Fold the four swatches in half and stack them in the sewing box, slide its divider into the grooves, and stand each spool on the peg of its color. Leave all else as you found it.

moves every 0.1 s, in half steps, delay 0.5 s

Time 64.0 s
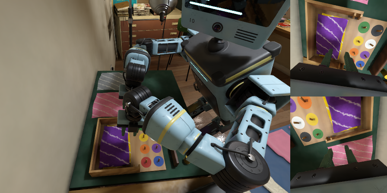C545 R485634361486599498402485489038e500593438 L487636325486599498598514511038e555587278

R466516568501500494500 L464516567500500496500
R465528565501500494500 L465530565500500496500e463512573
R462544562 L462544562502502496500e468518573
R463556560502500496500 L461554559502502496500
R466558553502500496500 L465558552501500498500
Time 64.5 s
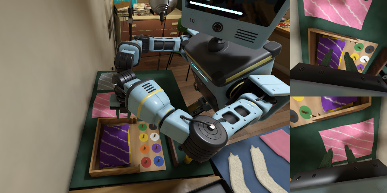C545 R475635384494600499401494489038e496595460 L477636348494600499599506511038e538586300

R471554544 L469554543
R478540532501502498500 L477540531500500500500
R484528521 L484528521501500498500
R491514509 L490516511
R498506504
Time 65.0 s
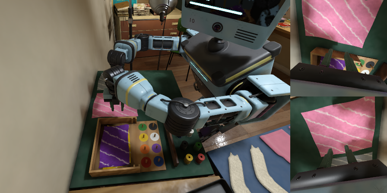C545 R466644399498600500401498489038e497599471 L469645363499600500599501510038e531590317

R500500500500500500500
hold
R500500500 L500500500
R497508501 L500508500
R497516501 L501516498
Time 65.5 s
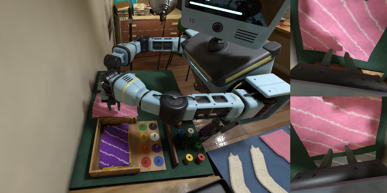C545 R461654407500600500401500490038e498604475 L463655371501600500599499511038e528596330

R496520500 L501522498
R496520500 L500522500
R497520501 L500518500
R498516499 L500514500
R498510499 L500510500
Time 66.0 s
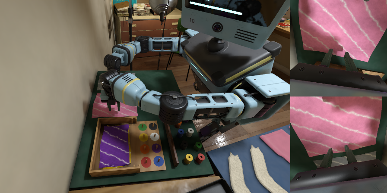C545 R461655407500600500401500490038e498604475 L463656371500600500599500511038e528597330

R500506500 L500508500
R500506500 L500506500
R500506500 L500506500
L500504500
R500504500 L500504500
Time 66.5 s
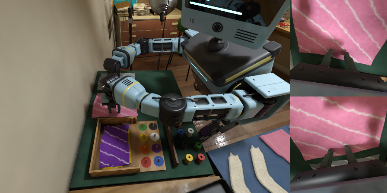C545 R460660407500600500401500490038e498607474 L463661371500600500599500511038e528600330

hold
hold
hold
R500506500500500500490 L500504500500500500490
R500506500500500500490 L500504500500500500490
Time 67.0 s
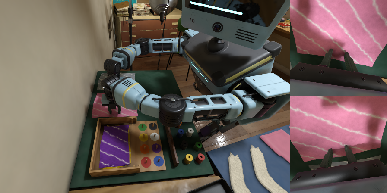C545 R460661407500600500401500490038e498608474 L463663371500600500599500511038e528600330

R500504500501500498490
L500504500500500500503
R502504501501500498507
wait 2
R498506499500500500492 L500504500500500500493
hold
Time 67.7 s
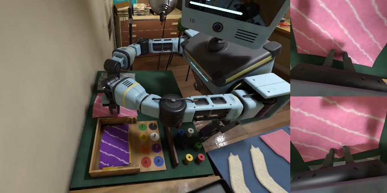C545 R459661407499600500401499490025e498608474 L463663371500600500599500511028e528601330

hold
L498504499
R502504501501500498496 L498504499500500500495
hold
hold
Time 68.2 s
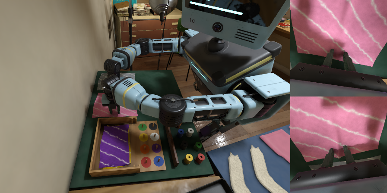C545 R460661407500600500401500490028e498608474 L463663371500600500599500511029e528601330

R500504500498498499494 L498504499500500500494
hold
hold
hold
R502504501501500498495 L500504500500500500495
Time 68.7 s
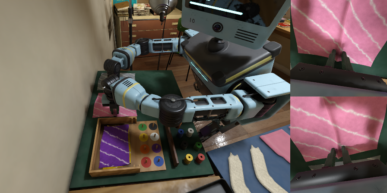C545 R459661407500600500401500490020e498608474 L463663371500600500599500510020e528601330

hold
hold
hold
R500504500500500500495 L500504500500500500495
R500504500500500500495 L500504500500500500495
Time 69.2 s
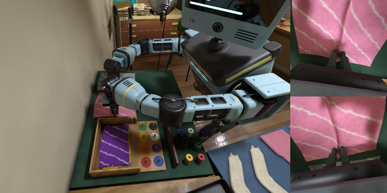C545 R459661407500600499401500489015e498608475 L463663371500600500599500510014e528601330

hold
hold
hold
hold
hold
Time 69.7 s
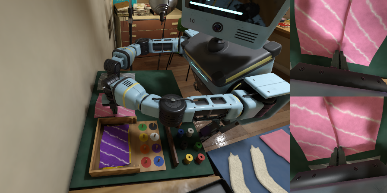C545 R460661407500600499401500489003e498608474 L463663371500600500599500510002e528601330

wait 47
R500498500 L498498499
R500492500 L498490499
R500482500 L500480500
R500474500 L502474501e500480496
R500466500e497480501 L500468500
R500462500e497476501 L498464499
R500458500e496476498 L500458500
R500454500e498478499 L500452500
R500446500e497474496 L501446498
R498442499e497468496 L500442500
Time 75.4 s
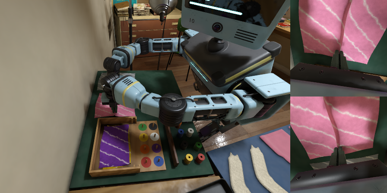C545 R460657407500600500401500489003e498605475 L463658371500600500599500510002e528597329

R500440500501500503500e496470494 L501442498499500502500
R500438500500500504500e500472500 L500436500500500504500
R504432495498500508500e501466503 L502430496499500511500
R505428494498500514500 L505426494498500514500
R510428489499500517500 L507428490497500516500
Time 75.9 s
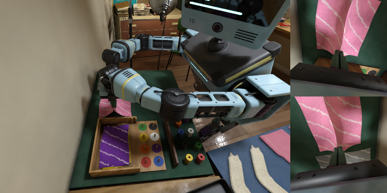C545 R460645407500600500401500489003e497600475 L463647371500600500599500510002e528591329

R510432487499500517500 L506432487499500517500
R508448482499500517500 L506448483499500517500
R504466478499500517500 L503466479499498517500
R502482472499500517500 L500482476499500517500e517482459
R501492465499500517500 L500492467499500515500
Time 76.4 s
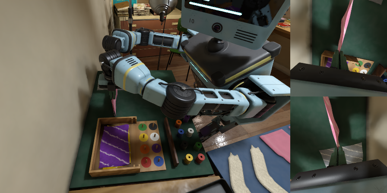C545 R460626406491600499401491489003e497589475 L464627370491600499599509510002e530580324

R501496456498500514500 L501494456498500514500
R501496445498500514500 L501496445498500514500
R501496436499500517500 L503496437499500515500
R501496432499500517500e500488447 L504498431499500515500
R503498428499500517500e501484445 L504498427499500517500
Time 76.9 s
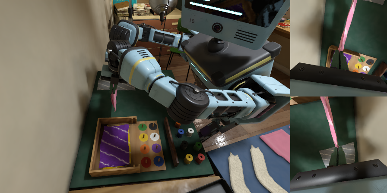C545 R462616401477597497403477489003e498585473 L464617365476597497597524511002e533575315

R502496426497500516500 L502498426497500516500
R503496424497500516500 L502496426498500514500e543504441
R502498426499500517500 L502496426499500515500e544506443
R502498430499500515500 L503496428499500517500e544506448
R501498432498500514500 L503500433498500514500
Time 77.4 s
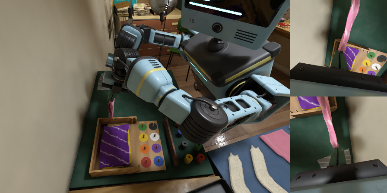C545 R463614386463593496408463490003e497583462 L465615350463593496592537510002e540575299

R500498429498500514500 L500498429498500514500
R500502425498498514500 L498502424499500513500
R499504422498498514500 L496504423499500513500
R495508425498500514500 L495508427499500513500
R492510437499500513500 L492510437499500513500
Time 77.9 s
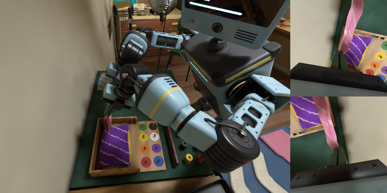C545 R463614364449586495415449491003e500580442 L466615328448585494585552509002e554578281

R490510451499500513500 L492510452499500513500
R489514473499500513500 L489514471499500511500
R488518488498500510500 L488518488499500511500e507508494
R486526498498500508500 L486526496
R487532499499500506500 L487530499499500506500
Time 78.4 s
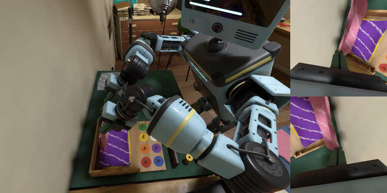C545 R463615344438578493422438491003e507582423 L465616309438578493578562508002e564583272

R489534499500500504500 L487534499
R489530499 L491532500500500504500
R491526500499500502500e499506502 L493526501
R496520500499500502500e499504502 L494518499499500502500
R498508499 L496510500
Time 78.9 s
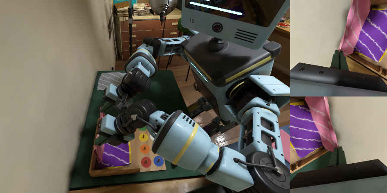C545 R460619339432573492427432492003e509584420 L462620303432573493573568508002e567586270

L500504500
R500500500
hold
hold
hold
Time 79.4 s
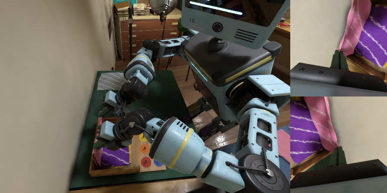C545 R457626339430571492429430493003e509588420 L460628303430571492571570507002e566590270

hold
hold
hold
hold
hold
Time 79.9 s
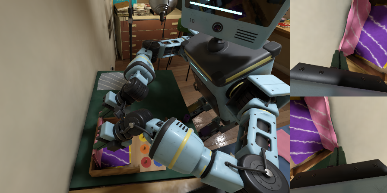C545 R457627339430571492429430493003e509588419 L460628303430571492571571507002e566590270

hold
R498504499501500503500 L498504499
R496510500 L496510500501500503500
R496516498 L496518500
R498520499499500502500 L498520499499500502500
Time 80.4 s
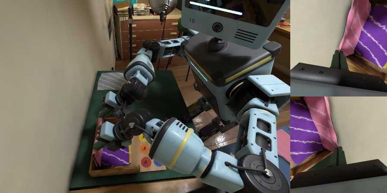C545 R457627339430571492429430493003e508588420 L460628303430571492571571507002e566590270

R506522501 L506522501
R514524502499500497500 L514524502501500498500
R525524503501500494500 L523524502501500494500
R530524503502500492500 L530524503502500492500
R531524504502500492500 L531524504502500492500
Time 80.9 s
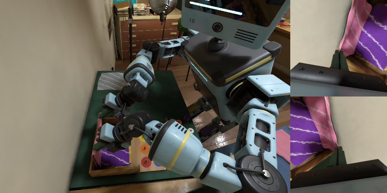C545 R457629339429570492430429492003e509589419 L459631303429570492570571508002e566591270

R530524503501500489500 L530524503501500489500
R530526503501500487500 L529524505501500487500
R529526505501500487500 L530526503501500487500
R530524503501500489500 L528526502501500489500e506496496
R528524502502500490500e500506504 L528524502500500491500
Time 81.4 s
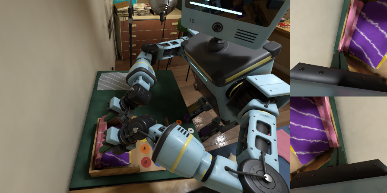C545 R463636339433573492427432492003e508593421 L465638303432573493573568508002e569594268

R527524504502500490500e500504500 L527524504500500491500
R528524502502500492500 L529526505502500490500
R529526505502500492500 L528526502502500490500
R528524502500500491500 L528524502502500492500
R525524503500500491500 L527524504501500494500
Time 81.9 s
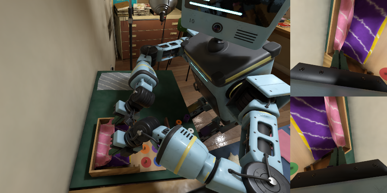C545 R471643340441580493420440491003e507596421 L473644304440580493579560508002e571594267

R525524503501500494500 L525524503501500494500
R522520504501500494500 L522520501501500494500
R519518502 L517518501501500494500
R513514501502500496500 L514514502
R511510501 L511510501499500497500
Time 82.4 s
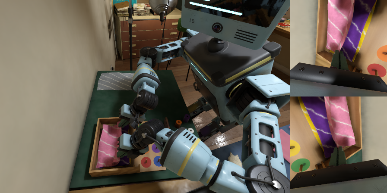C545 R477649341447584494416446491003e507599422 L480650305446584494584554509002e573595266

hold
hold
hold
R500496500500500500512 L502496501500500500512
R503494499500500500518 L502494501500500500518
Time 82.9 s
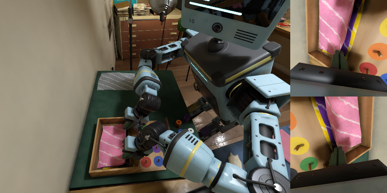C545 R483654342450587495414450490003e507602422 L485655305450586494586550509002e575597265

R504492500 L502492501
R504490500 L504490500
R508482502499500497500 L511482501501500498500
R514474502500500496504 L517476501500500496504
R519466502502500492500 L521466503502500492500
R522460501501500487505 L519458502501500487505
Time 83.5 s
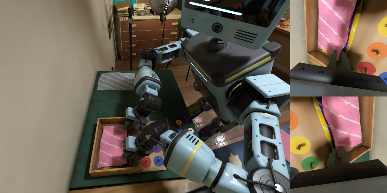C545 R483654342450587495414450490019e507602422 L485655306450587494586550509019e575596265

R517456501502500481500e500474500 L515456501502500481500
R514456502502500477504 L514458502502500477504
R513458501503500475500 L513460501501500474500
R511462501503500475504 L511462501503500475505
R509470500501500478500 L509468500503500479500e479476512
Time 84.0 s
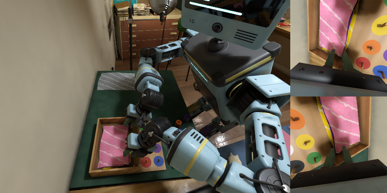C545 R486648342453588495412453490025e507599422 L489649306453588495588547510024e577594264

R506478501501500485500 L506478501501500483500e482480509
R502488501502500492500 L502488501e490488511
R500496500
hold
hold
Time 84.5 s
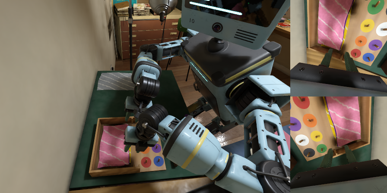C545 R490636342472596497405472489038e507594421 L492638306472596497595528511038e573588266

hold
R500500500
B500498498
B500497497
B500497496
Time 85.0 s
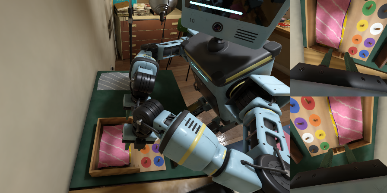C545 R491633342479598498403479489038e508592420 L493635307479598498597521511038e570585268

B500496496
B500495495
B500494493
B500493492
B500492492
B500492491
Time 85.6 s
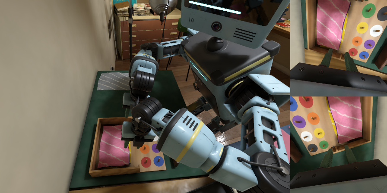C545 R490633345479598498403479490038e508592423 L492635309479598498597521510038e568585270

B500491490
B500491490
B500490489
B500490489
B500490488
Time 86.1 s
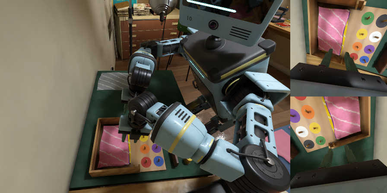C545 R487633352479598498402479493038e507592430 L488635317479598498598521507038e564585275

B500489488
B499489488
B499489488
B500489488
B500489488
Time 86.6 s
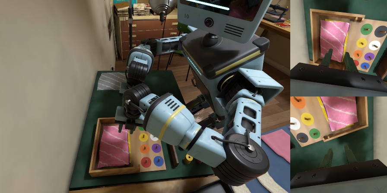C545 R484633362479598499402479496038e507592437 L484635326479598499598521503038e558585280

B500490489
B500490489
B500490489
B500491489
B500492490
